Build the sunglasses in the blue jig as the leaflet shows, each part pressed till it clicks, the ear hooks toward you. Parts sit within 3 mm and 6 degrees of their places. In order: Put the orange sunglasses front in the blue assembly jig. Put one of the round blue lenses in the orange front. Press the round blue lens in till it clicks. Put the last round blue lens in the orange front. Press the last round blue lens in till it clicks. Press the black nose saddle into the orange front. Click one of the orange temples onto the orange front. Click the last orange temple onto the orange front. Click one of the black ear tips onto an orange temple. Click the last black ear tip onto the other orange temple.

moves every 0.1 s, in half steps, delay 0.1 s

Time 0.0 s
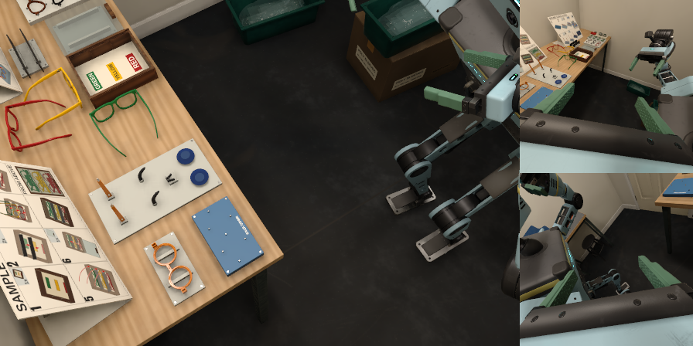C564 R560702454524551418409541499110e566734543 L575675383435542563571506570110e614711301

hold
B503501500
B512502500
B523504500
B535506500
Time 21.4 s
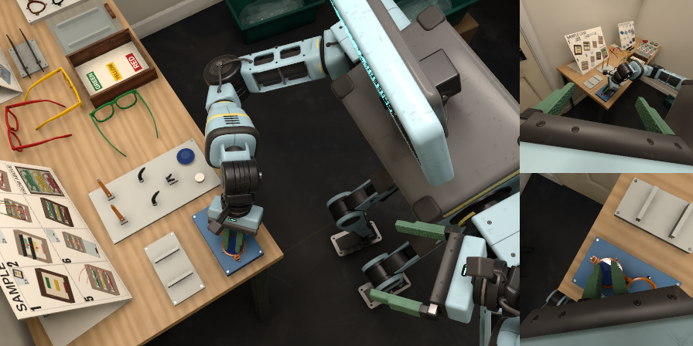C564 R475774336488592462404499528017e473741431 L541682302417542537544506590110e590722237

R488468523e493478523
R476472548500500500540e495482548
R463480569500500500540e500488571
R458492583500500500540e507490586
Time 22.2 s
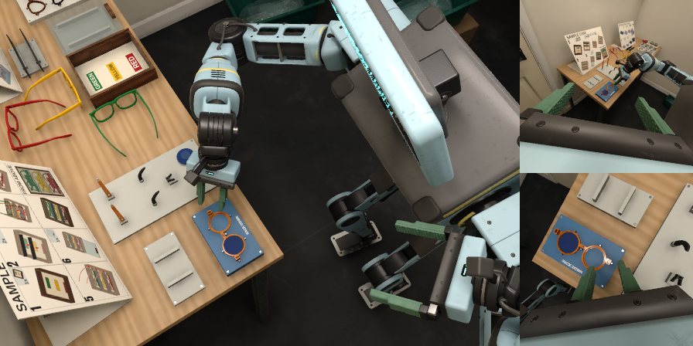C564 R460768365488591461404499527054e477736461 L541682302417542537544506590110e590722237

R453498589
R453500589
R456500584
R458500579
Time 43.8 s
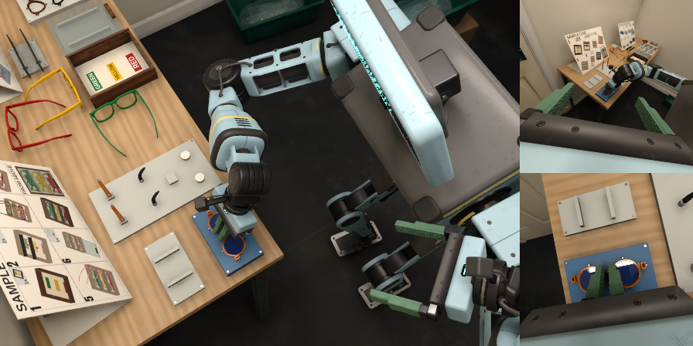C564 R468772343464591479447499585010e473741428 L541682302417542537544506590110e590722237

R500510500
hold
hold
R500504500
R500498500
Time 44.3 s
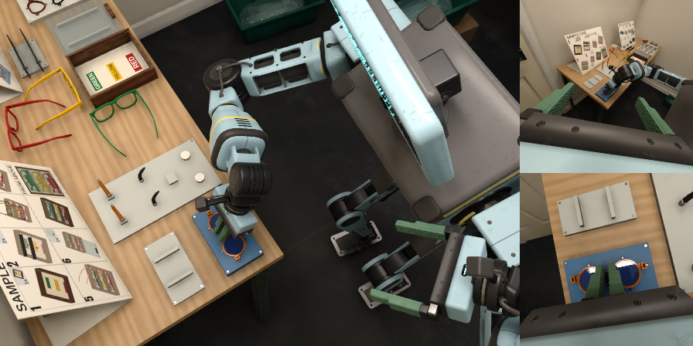C564 R468773343464591479447499585010e473742428 L541682302417542537544506590110e590722237

hold
R500498500
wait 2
R501498497
hold
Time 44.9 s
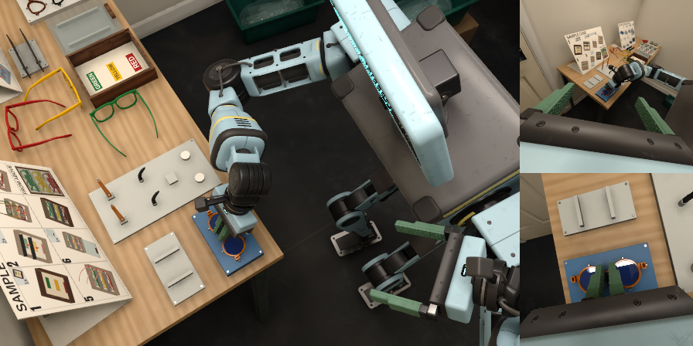C564 R468772343464591479447499585010e473741427 L541682302417542537544506590110e590722237

R501500497
R500506500
R500508500e499496503
R500510500
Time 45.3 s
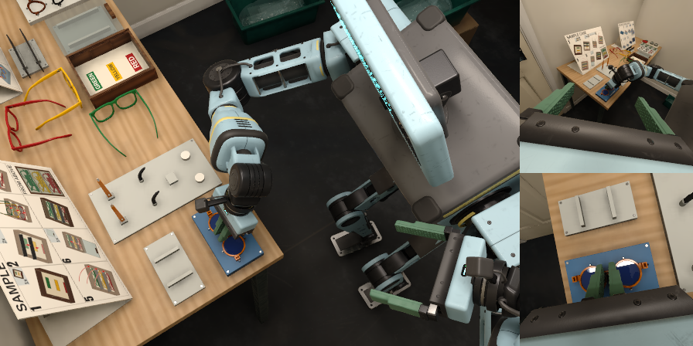C564 R468773342464591479447499585010e473741427 L541682302417542537544506590110e590722237

hold
hold
R500504500
R500498500
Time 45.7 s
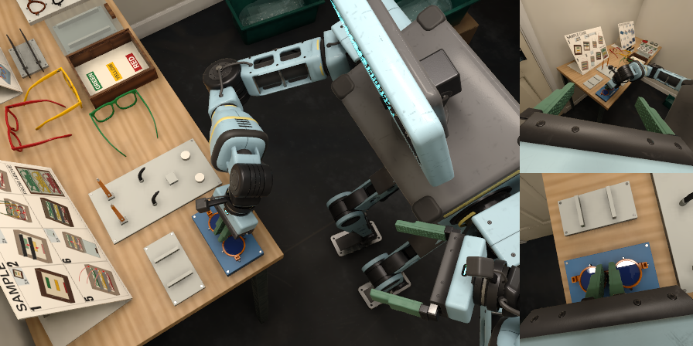C564 R468773342464591479447499585010e473741427 L541682302417542537544506590110e590722237

hold
hold
hold
R497496499
R496496499
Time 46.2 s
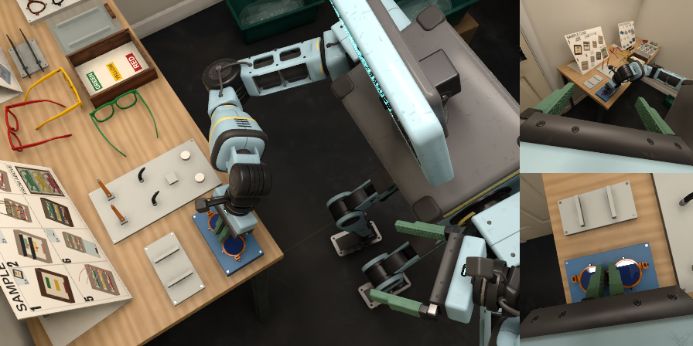C564 R468772342464591479447499585010e473740427 L541682302417542537544506590110e590722237

R496500501
R498506501
R500508500
R500508500
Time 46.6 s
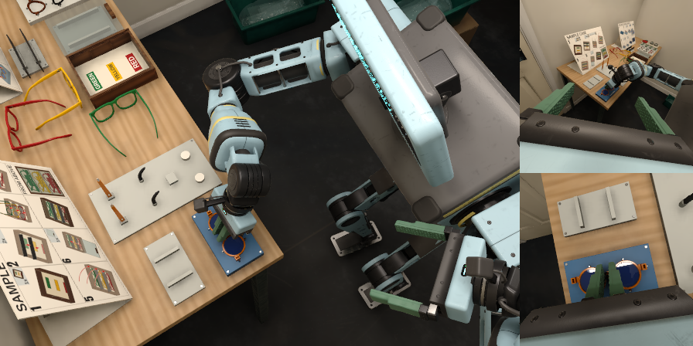C564 R467773342464591479447499585010e473741427 L541682302417542537544506590110e590722237

R500506500
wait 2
R499508498
R499514498
R497518499
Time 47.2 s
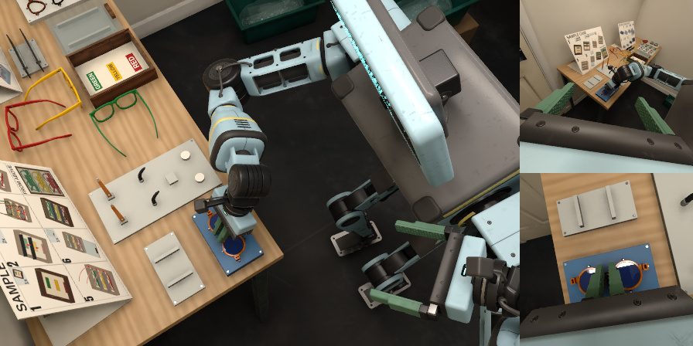C564 R467774342464591479447499585010e473741428 L541682302417542537544506590110e590722237

R497522499501500497500
R497522499
R497520499
R497514499
R500508500
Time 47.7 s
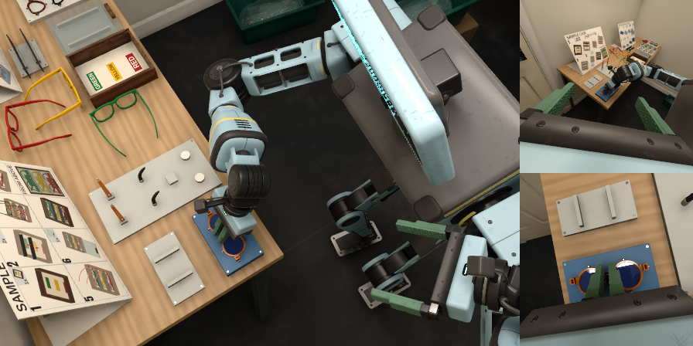C564 R467774342464591479447499585010e473741428 L541682302417542537544506590110e590722237

R500504500
R500502500
R500500500
hold
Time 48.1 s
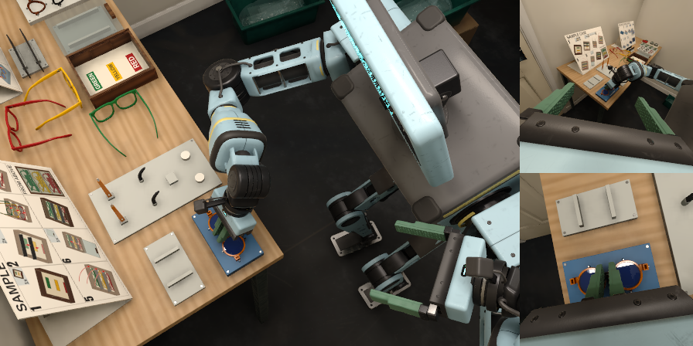C564 R467774342464591479447499585010e473741427 L541682302417542537544506590110e590722237

hold
hold
R500502500500500500510
R500502500500500500509
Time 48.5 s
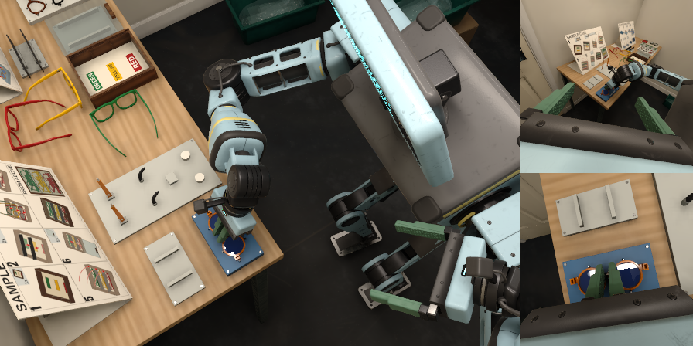C564 R467774342464591479447499585011e473741427 L541682302417542537544506590110e590722237

hold
hold
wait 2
R500486500
R496470501
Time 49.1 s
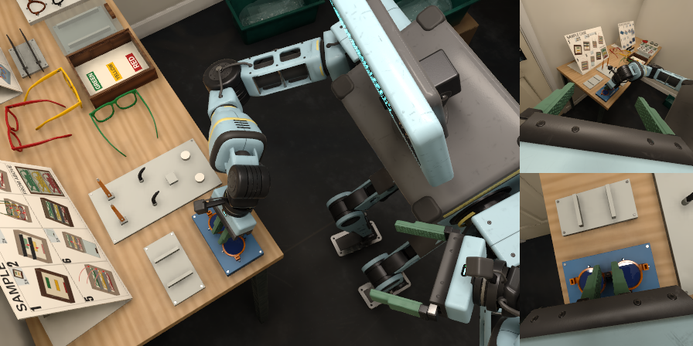C564 R467773342465591479447499585019e473741427 L541682302417542537544506590110e590722237

R478456505
R456454512501500502503
R429464521
R410480527
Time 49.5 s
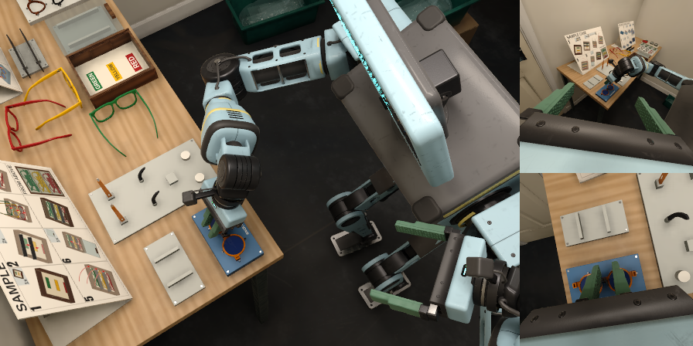C564 R458764345464591479447498585022e472735430 L541682301417542537544506590110e590722237

R402490528498500501500
R402492528
R402492528499500503500
R402492528
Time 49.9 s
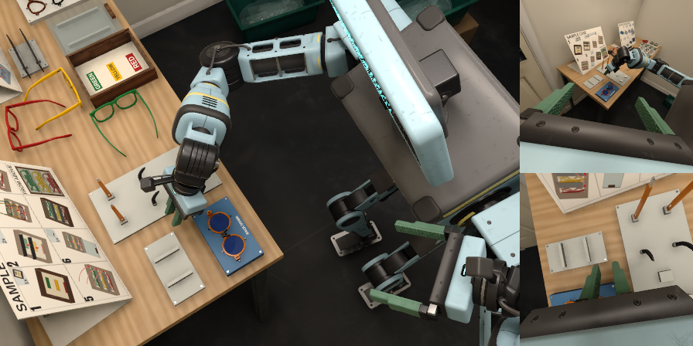C564 R436762351463591478447499585022e471733436 L541682302417542537544506590110e590722237

R406496526
R413502524499500503500
R428512519
R448524515
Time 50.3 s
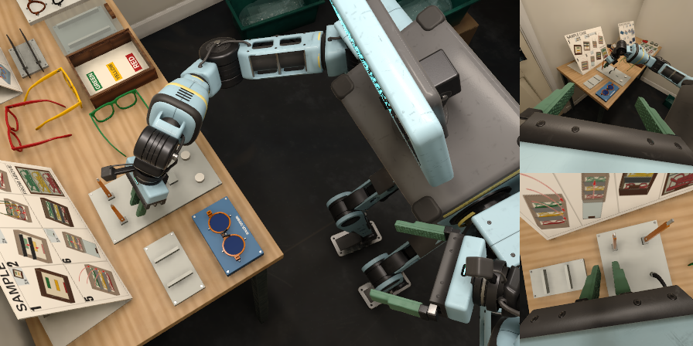C564 R417762357463590478447499585022e471731436 L541682302417542537544506590110e590722237

R471528507
R489522504
R498512501
hold
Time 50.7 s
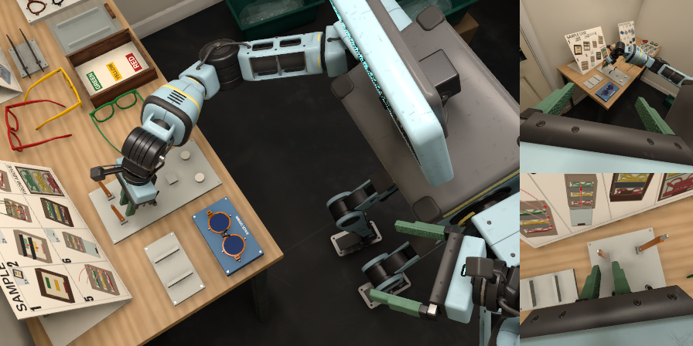C564 R413767358462590478447499585022e471733436 L541682302417542537544506590110e590722237

hold
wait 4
R492508496
R484516490
R481520487498502501500
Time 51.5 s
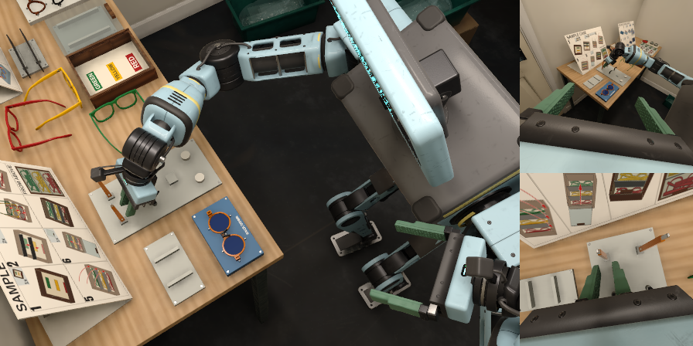C564 R412768358462590478447498585022e471733434 L541682302417542537544506590110e590722237

R481518487498502501495
R484516490
R489512493
hold
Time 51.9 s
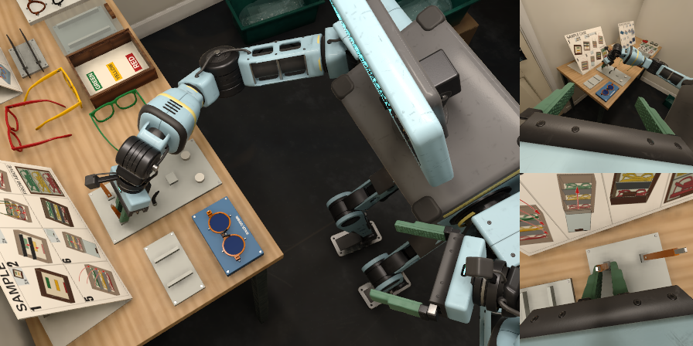C564 R408772355462590478448499585017e471734431 L541682302417542537544506590110e590722237

R497502499
R500500500500500500483
hold
hold
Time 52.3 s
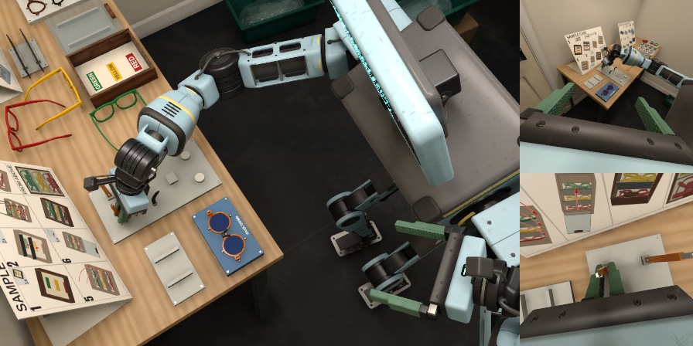C564 R408773355462590478448499585004e471734431 L541682302417542537544506590110e590722237

hold
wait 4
R500490500
R500476500
R502462499
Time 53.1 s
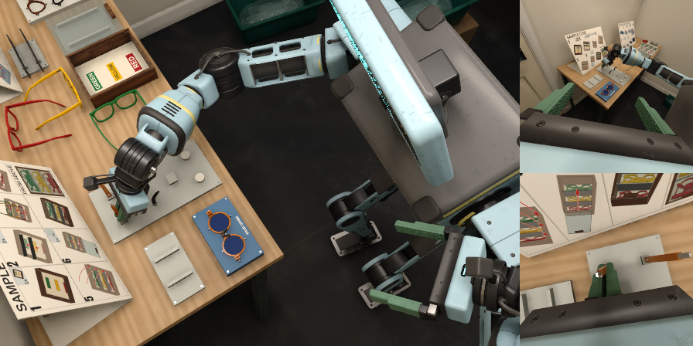C564 R408770355462590478448499585004e471733431 L541682302417542537544506590110e590722237

R511456496
R536460486
R564470477
R585482470
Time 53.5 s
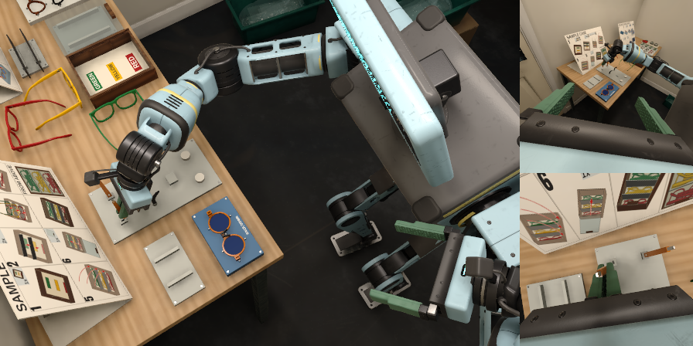C564 R416762352462590477448499585004e471730431 L541682302417542537544506590110e590722237

R596494467
R600504465
R602504465502498499500
R600504465
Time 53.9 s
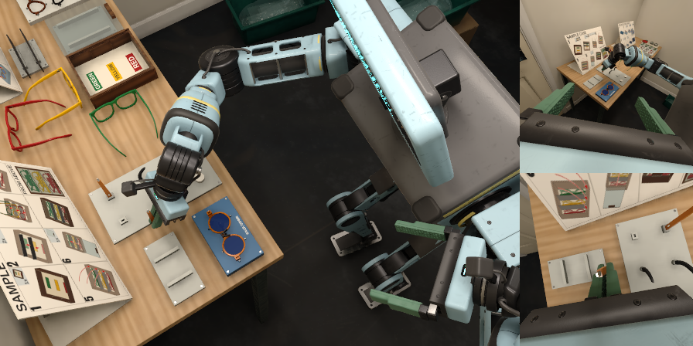C564 R437761344461590478447499585004e471733430 L541682302417542537544506590110e590722237

R600502463e503502470
R600504463
R600502465
R593504468
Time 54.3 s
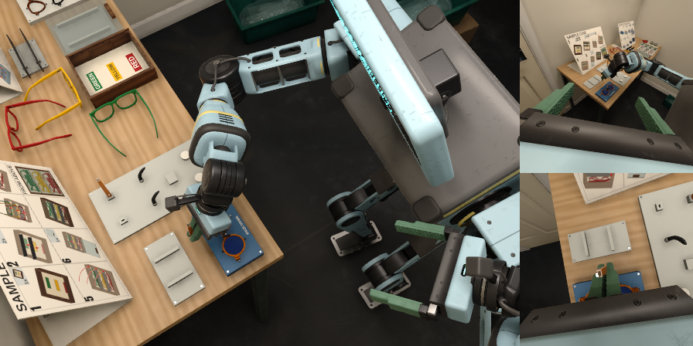C564 R459762336462590478447498585004e472734422 L541682302417542537544506590110e590722237

R585504470
R572508475e507498462
R556510480e503480470
R537512486e501486483
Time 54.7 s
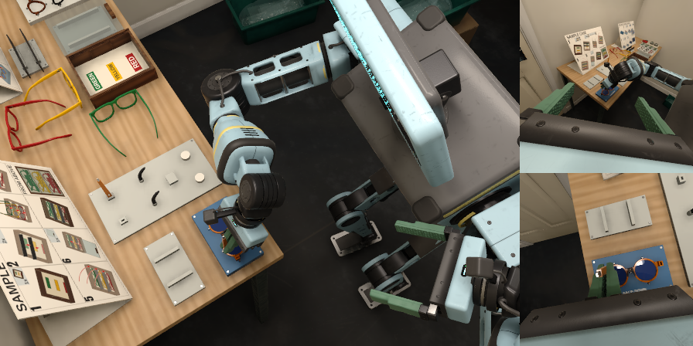C564 R475763330461590478447498585004e473733413 L541682302417542537544506590110e590722237

R521514493499498498500
R510510497
hold
hold
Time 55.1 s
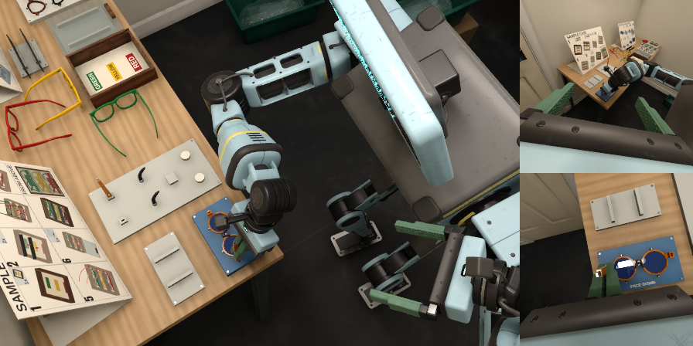C564 R478765329462590478447499585004e474733412 L541682302417542537544506590110e590722237

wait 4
R498504501
R498508501502498499500
R500508500
R500508500
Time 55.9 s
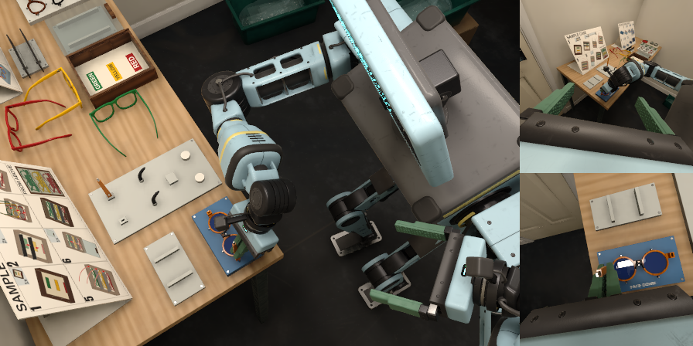C564 R478766329463590478446498584004e474734412 L541682302417542537544506590110e590722237

R500508500
R500508500
R500510500
R500510500
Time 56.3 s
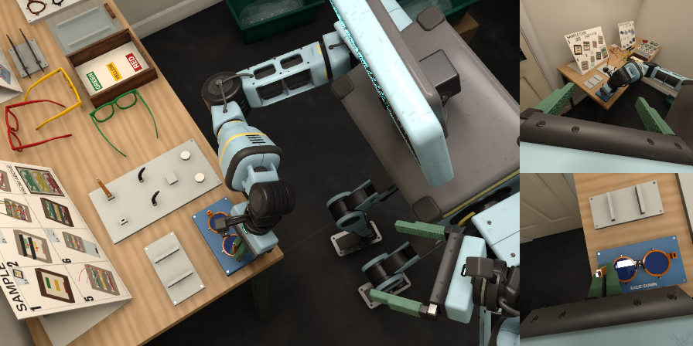C564 R478768329463590478446498584004e474735413 L541682302417542537544506590110e590722237

hold
hold
hold
R500508500
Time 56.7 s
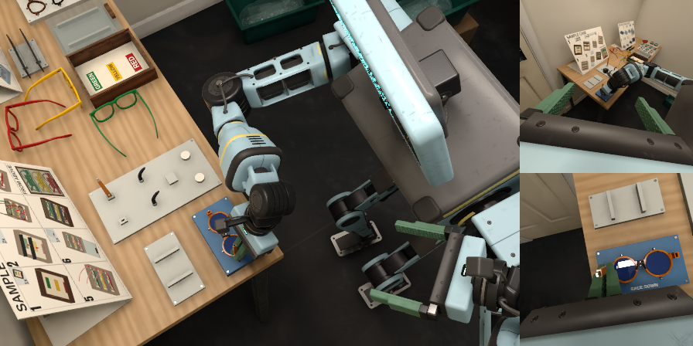C564 R478769329462590478446498584004e474735413 L541682302417542537544506590110e590722237

R499514498
R497518499
R497522499
R496522499
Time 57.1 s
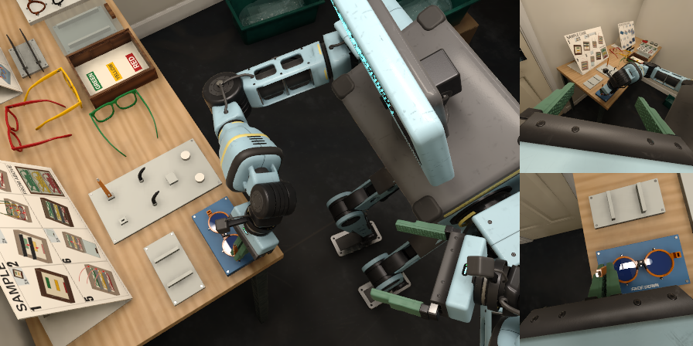C564 R478769329462590477446498584004e474735413 L541682302417542537544506590110e590722237

R496520499
R497514499
R498508501
R500504500
R500502500
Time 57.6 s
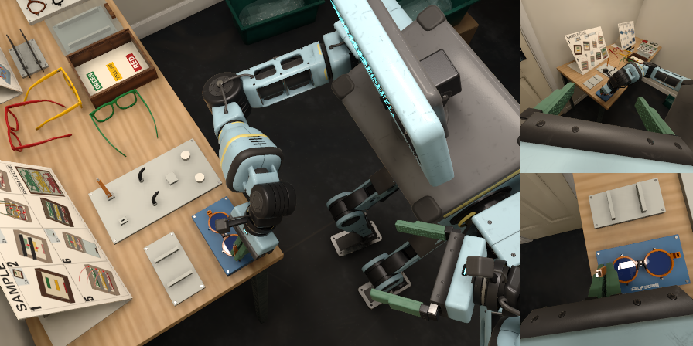C564 R478769329462590478446498584004e474735413 L541682302417542537544506590110e590722237

hold
hold
R500502500500500500515
hold
R500500500
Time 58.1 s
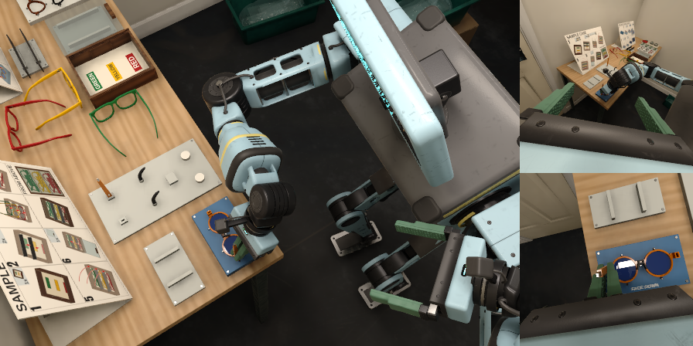C564 R478769329462590478446498584018e474735413 L541682302417542537544506590110e590722237

hold
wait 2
R509490508
R521478514
R532466521e492466507
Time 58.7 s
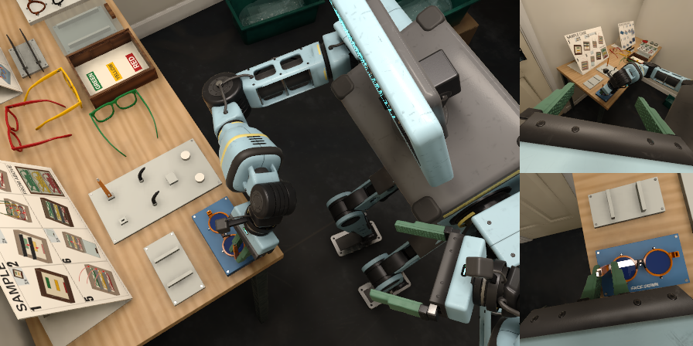C564 R480767330462590478446498584019e474735413 L541682302417542537544506590110e590722237

R537460530e487438513
R516466543e484440535
R484476556e485466557
R451486562e487486578
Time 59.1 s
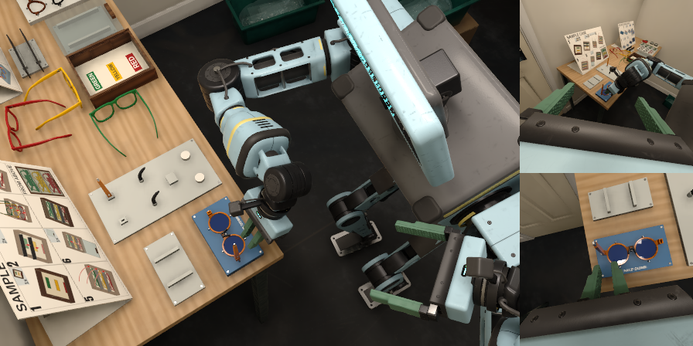C564 R484760338462590478446498584019e471724421 L541682301417542537544506590110e590722237

R427492566499502498503
R413496564
R410498559500500500500
R409498555
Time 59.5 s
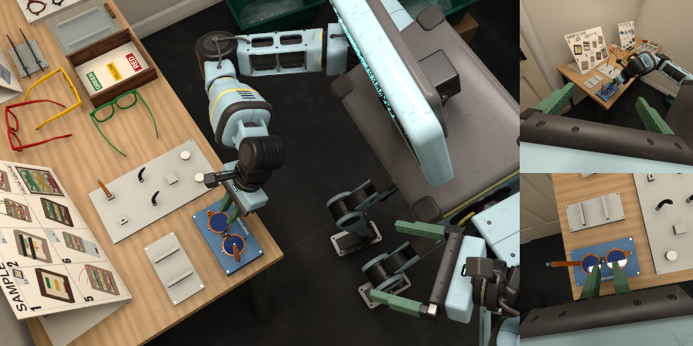C564 R468758352463590477447499585022e470724440 L541682302417542537544506590110e590722237

R409498555
R407498556
R409498555e512492555
R407500551
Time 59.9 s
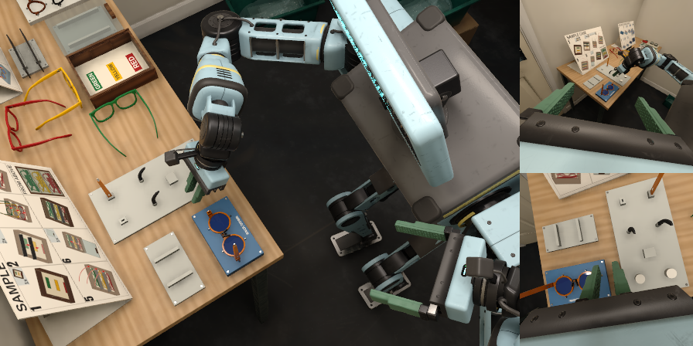C564 R448758365463590477446499584022e473723454 L541682302417542537544506590110e590722237

R403500544
R398504535
R397508525
R398512510
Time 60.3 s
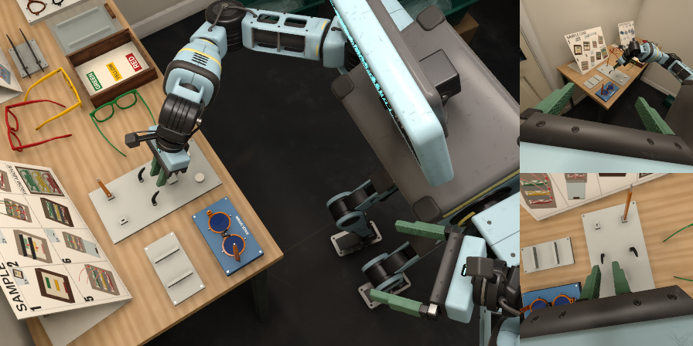C564 R426758374463590477446499584022e473723457 L541682302417542537544506590110e590722237

R401516499499502503500
R416524494
R439530493
R467530494
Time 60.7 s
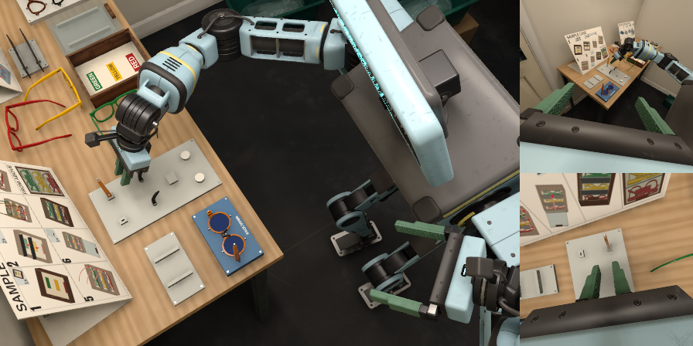C564 R406763375463590477447499585022e471725448 L541682301417542537543506590110e590722237

R488524495
R499514498
hold
hold
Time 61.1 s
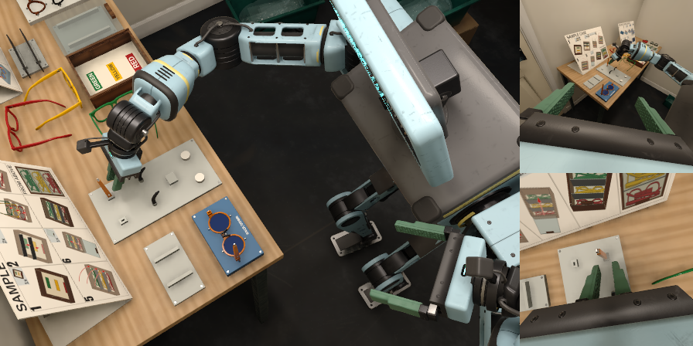C564 R403767375462590477447499585022e471726447 L541682302417542537544506590110e590722237

hold
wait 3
R492508494
R484516490
R481520487
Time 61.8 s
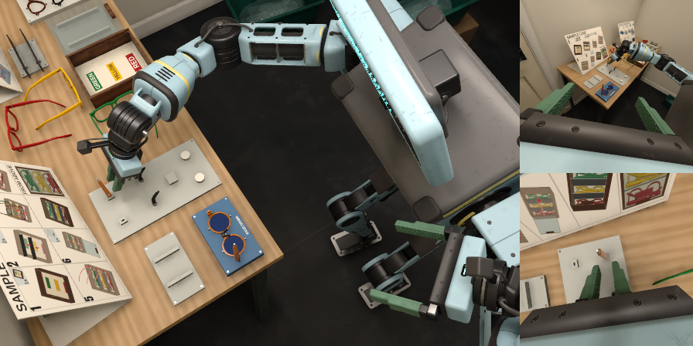C564 R402768374462590477447499585022e471727445 L541682302417542537544506590110e590722237

R480518490500502500495
R484514490
R490512495
R495508497
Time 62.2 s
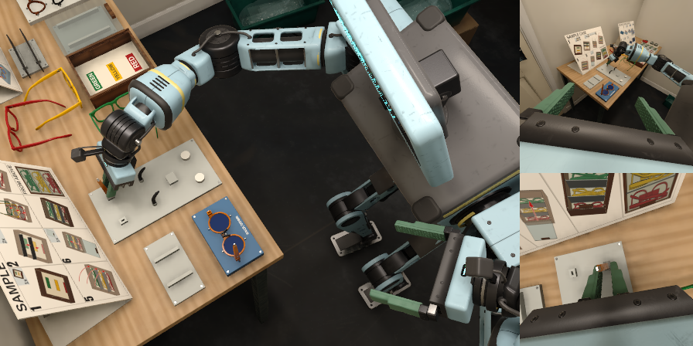C564 R398772372462590478448499585017e471728441 L541682302417542537544506590110e590722237

hold
hold
R500500500500500500483
hold
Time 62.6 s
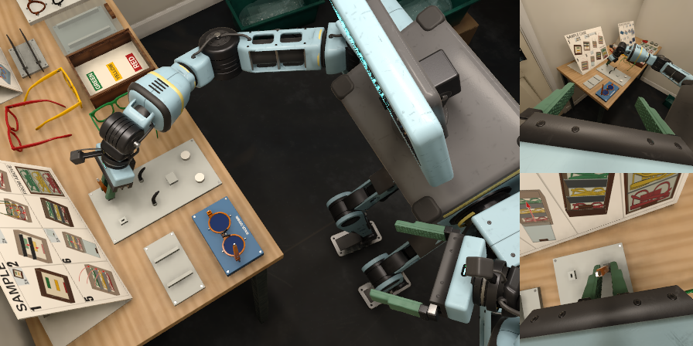C564 R398773371462590478448499585014e471728441 L541682302417542537544506590110e590722237

hold
hold
hold
hold
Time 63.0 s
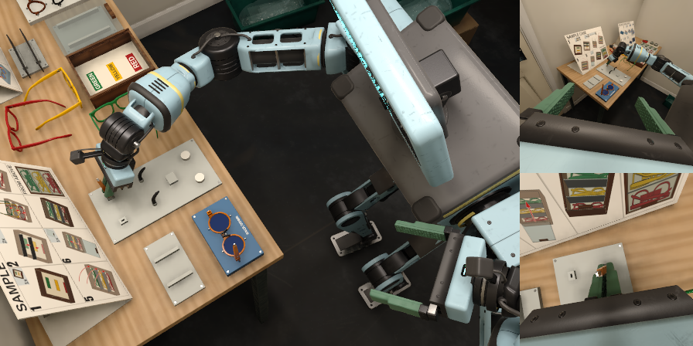C564 R398773371462590478448499585004e471728441 L541682302417542537544506590110e590722237

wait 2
R500488500
R500476500
R502462499
R506452498
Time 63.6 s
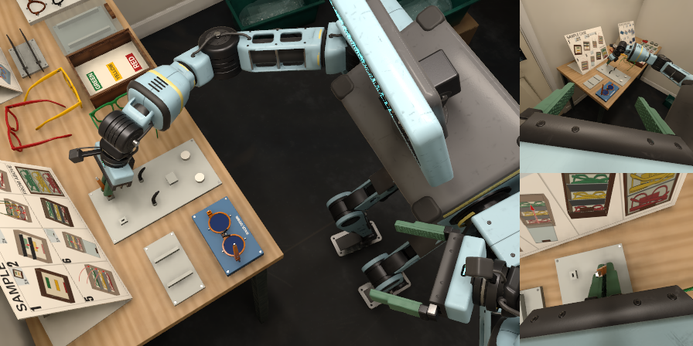C564 R398769371462590478448499585004e471726441 L541682302417542537544506590110e590722237

R523444494
R545442490e500470519
R573460485
R593482482
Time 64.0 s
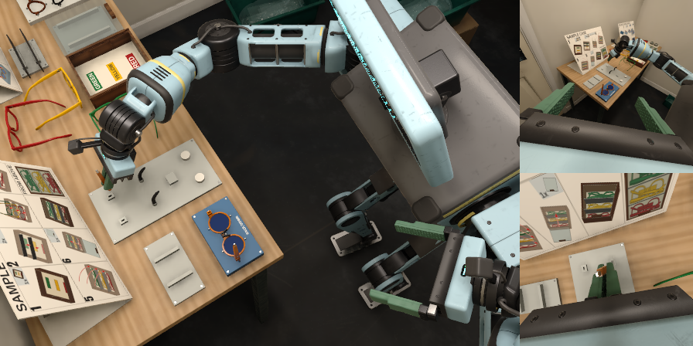C564 R405757369461589477448499585004e471721445 L541682302417542537544506590110e590722237

R601498480
R601504480
R601506480
R601506480
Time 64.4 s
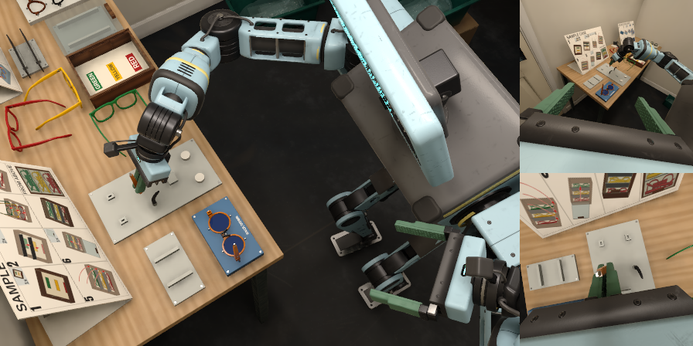C564 R427756365461589478448499585004e471722450 L541682302417542537544506590110e590722237

R602506477501498497500
R598508479
R588510480
R573514485e498500486
